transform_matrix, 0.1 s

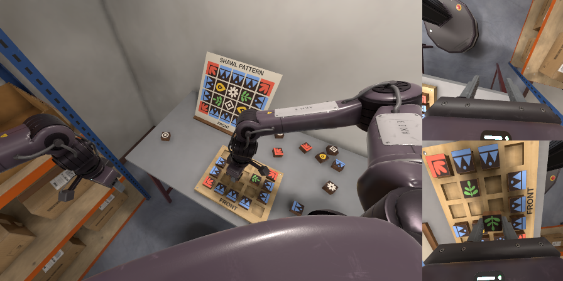R 377 -202 873, -1 0 -100, -65 76 0, 39. L 435 243 943, 0 0 -100, 59 80 0, 60. Base. Camera 126 -20 1517, 56 -17 -81, -28 -96 0
right matrix: -0.763 -0.646 -0.005 0.377 -0.646 0.763 -0.002 -0.202 0.006 0.002 -1.000 0.873; gripper: 0.039
left matrix: -0.805 0.594 -0.002 0.435 0.594 0.805 0.000 0.243 0.001 -0.001 -1.000 0.943; gripper: 0.060
base: 0.000 0.000 0.000

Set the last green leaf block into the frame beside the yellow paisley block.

right matrix: -0.735 -0.678 0.003 0.389 -0.678 0.735 -0.004 -0.176 0.000 -0.004 -1.000 0.866; gripper: 0.029
left matrix: -0.805 0.594 -0.001 0.435 0.594 0.805 0.001 0.243 0.001 0.000 -1.000 0.943
